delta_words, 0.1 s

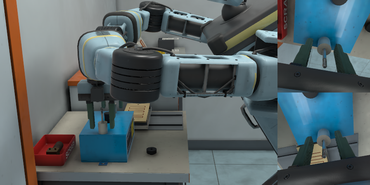R -97 377 1205, -1 100 0, -100 -1 8, 44. L -114 381 1037, 1 100 0, 100 -1 -9, 44. Base. Camera 1290, -1 27 96, 100 4 0

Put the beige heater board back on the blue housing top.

R right 1 up 32 away 2 tipaway 0 L right 2 up 33 ccw 1
